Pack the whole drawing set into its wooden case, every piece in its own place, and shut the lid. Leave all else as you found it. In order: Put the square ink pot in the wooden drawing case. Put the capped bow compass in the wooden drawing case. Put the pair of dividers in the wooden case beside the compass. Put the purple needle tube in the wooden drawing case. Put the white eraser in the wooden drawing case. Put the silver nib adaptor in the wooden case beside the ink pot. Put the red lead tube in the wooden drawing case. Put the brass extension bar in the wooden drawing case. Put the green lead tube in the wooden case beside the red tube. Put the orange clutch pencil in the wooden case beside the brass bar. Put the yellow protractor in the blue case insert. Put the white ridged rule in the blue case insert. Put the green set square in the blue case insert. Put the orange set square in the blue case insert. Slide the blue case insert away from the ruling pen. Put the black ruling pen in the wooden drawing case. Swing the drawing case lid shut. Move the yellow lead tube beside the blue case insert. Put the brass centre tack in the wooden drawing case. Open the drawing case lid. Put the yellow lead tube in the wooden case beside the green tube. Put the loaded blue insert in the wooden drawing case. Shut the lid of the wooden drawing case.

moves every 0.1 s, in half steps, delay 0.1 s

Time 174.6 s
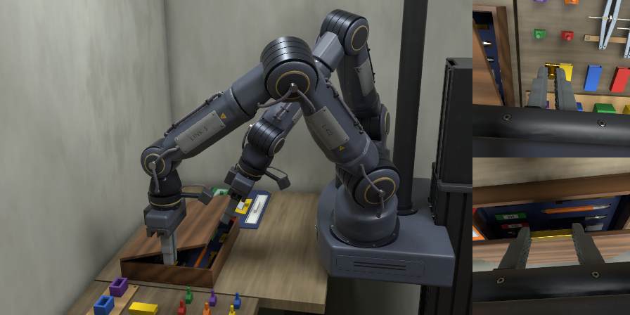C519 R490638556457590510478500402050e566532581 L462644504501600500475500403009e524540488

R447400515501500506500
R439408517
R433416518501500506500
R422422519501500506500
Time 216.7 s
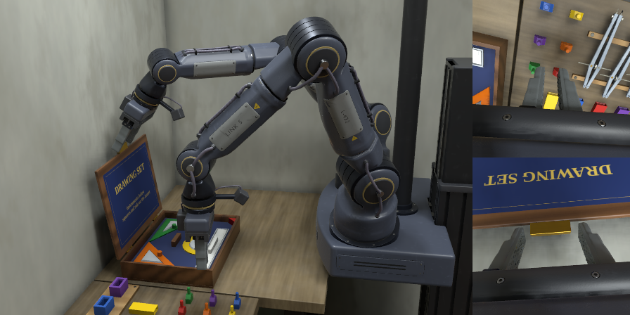C519 R427600570448585511479500402065e532551589 L479644500500600500494500400016e536532490

hold
hold
hold
hold
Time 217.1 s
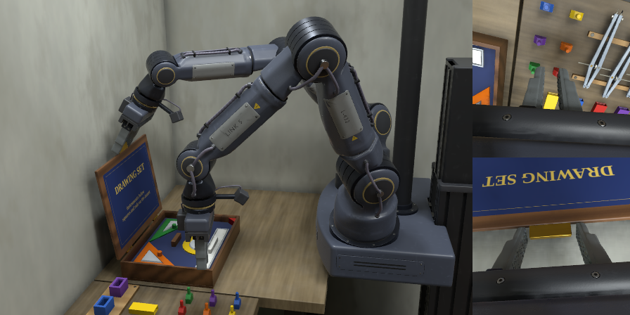C519 R426601570448585511479500402052e532551589 L479644500500600500494500400016e536532490

hold
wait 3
R509496498
R517494496
R532494493
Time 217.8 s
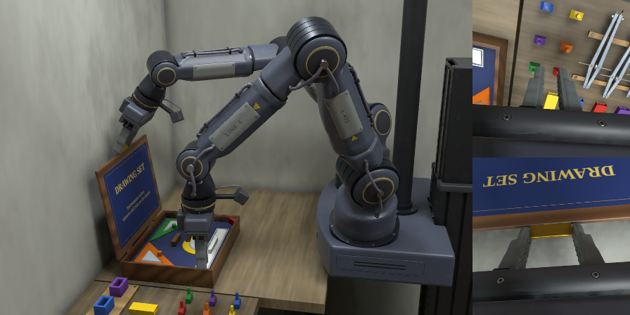C519 R428601570448585512479500402050e533550588 L479644500500600500494500400016e536532490

R545492490498500498500
R567494486
R580498483499500496500
R593504480
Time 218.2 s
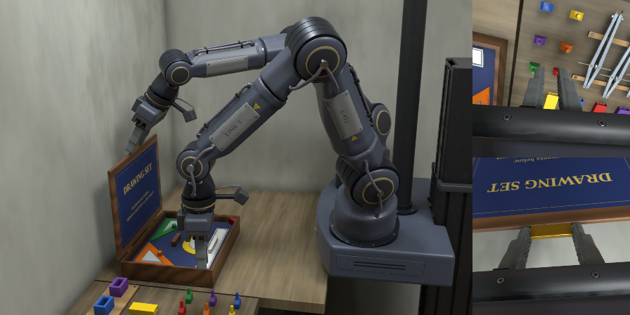C519 R439600568449585512478500402050e543541587 L479644500500600500494500400016e536532490

R597512479499498496500
R599522479499498496500
R601530479499498496500
R601542479499498496500
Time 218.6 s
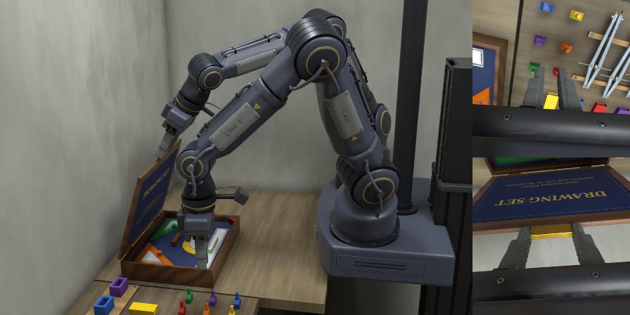C519 R459605563451586511478500402050e557533586 L479644500500600500494500400016e536532490

R597550481497500495500
R595562480497500493500
R586568482
R577576484499498496500
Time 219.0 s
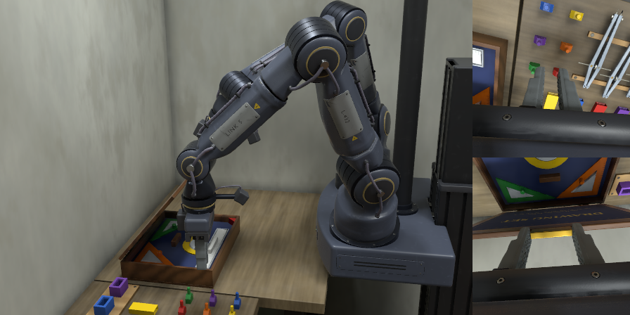C519 R477617559453588510478500402050e567530583 L479644500500600500494500400016e536532490

R571584485499498496500
R562588489499498494500
R553592491
R543596493497500495500
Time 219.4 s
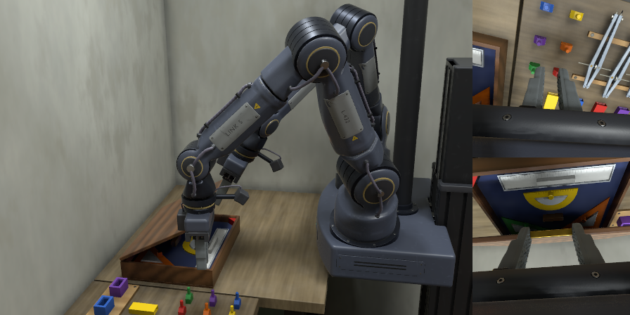C519 R488633557455589510478500402050e570532578 L479644500500600500494500400016e535532490

R534594495497498495500
R523578499
R514560501499500496500
R508542502
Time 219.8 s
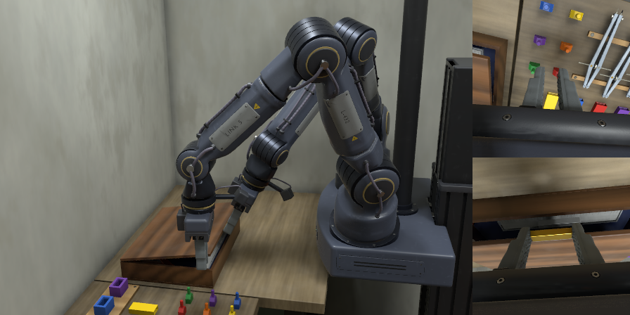C519 R493651556457590509478499402050e568539569 L479644500500600500494500400016e535532490

R506528501
R503516503
R503510503
R503508503
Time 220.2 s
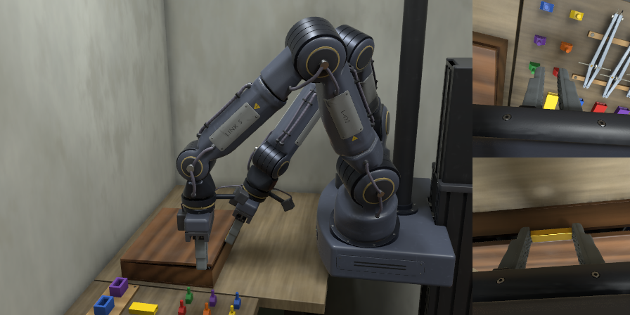C519 R494657555457590509478500402050e566543565 L479644500500600500494500400016e535532490

R503508503
R503506503
R503504503
R503502503
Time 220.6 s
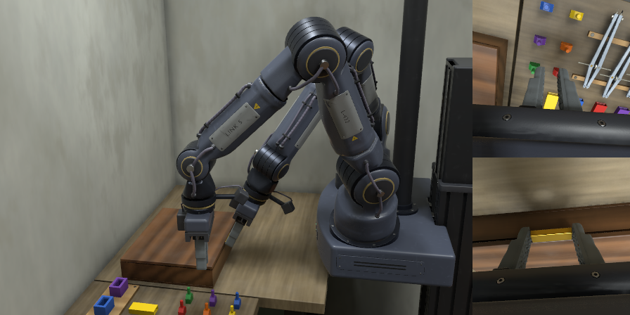C519 R494659555457590509478500402050e565544564 L479644500500600500494500400016e535532490

R503502503
hold
hold
R502498500500500500500
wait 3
R502498500500500500510 L502498500500500502540
L502498500500500502540
L503498503500500500540
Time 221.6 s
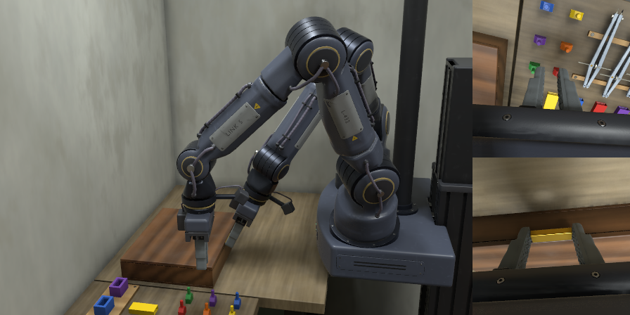C519 R494659555457590509478500402050e565544564 L479644500499600500494500400016e536532490

L503498503500500500540
L502498502500500500540
L502498500500500500533
hold
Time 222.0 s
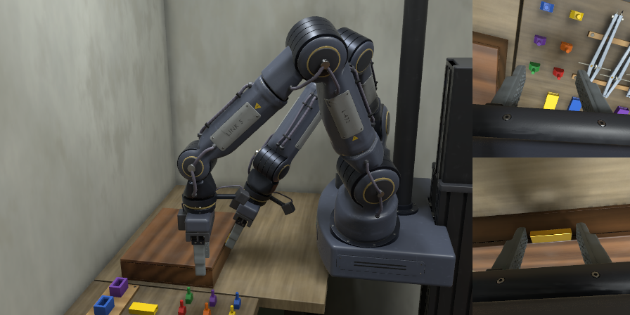C519 R494659555457590509478500402060e565544564 L479644500500600500494500400068e536532490

hold
R503496503
R510486502498500498500
R514474501
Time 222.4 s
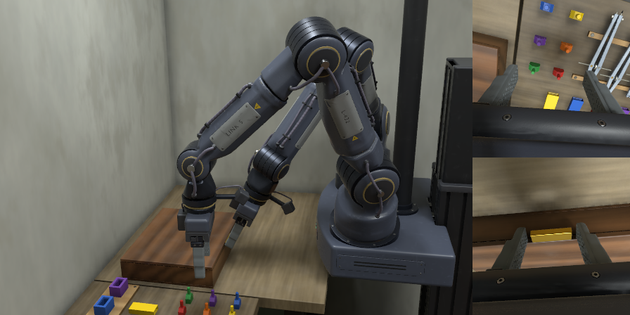C519 R494659555457590509478500402060e565544564 L480644500500600500494500400080e536532490

R518464500500500498500
R521456497500500500520
R524448495500500500500
R528444496
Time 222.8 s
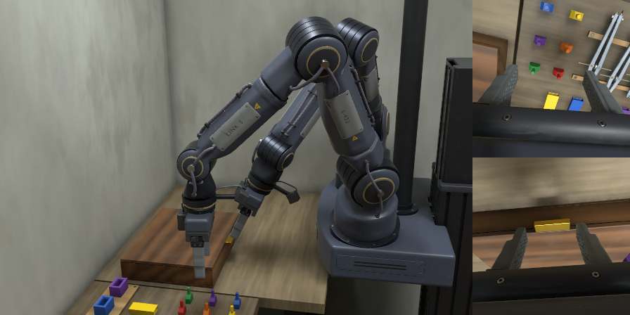C519 R498651555458591509478499402060e569539568 L480644500500600500494500400080e536532490

R528444496
R526446495
R524450495
R519462498
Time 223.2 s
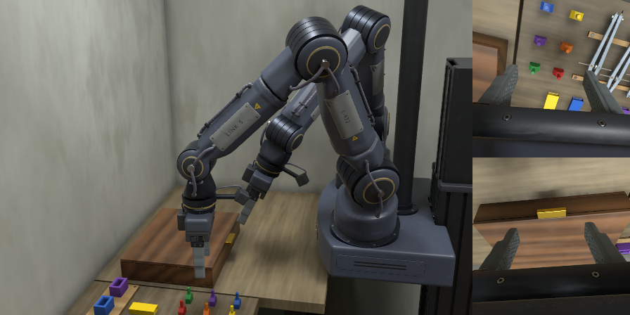C519 R504639553459591509478499402080e578532575 L480644500500600500494500400080e536532490

R514474501
R508484500
hold
R502498500
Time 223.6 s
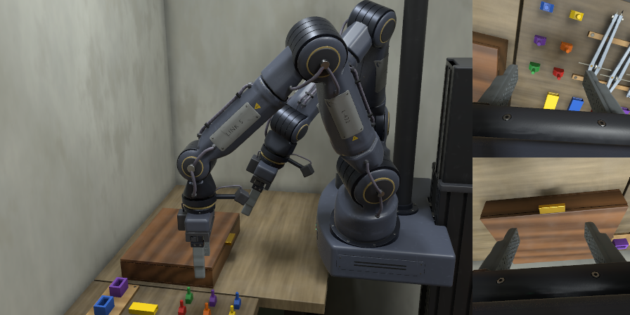C519 R505635553459591509478500402080e581530577 L480644500500600500494500400080e536532490

hold
hold
hold
hold
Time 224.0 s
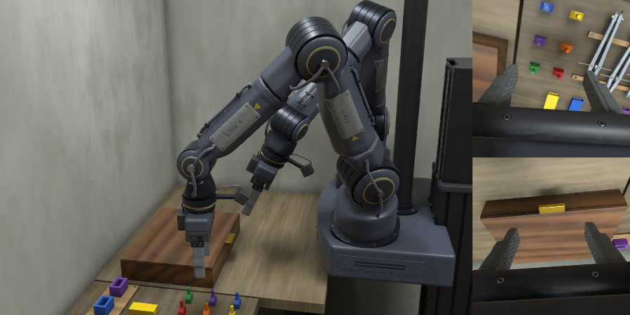C519 R505635553459591509478500402080e581530577 L480644500500600500494500400080e536532490

hold
hold
hold
hold
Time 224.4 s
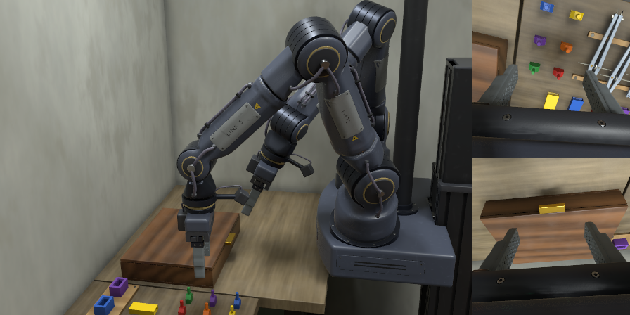C519 R505635553459591509478500402080e581530577 L480644500500600500494500400080e536532490

done
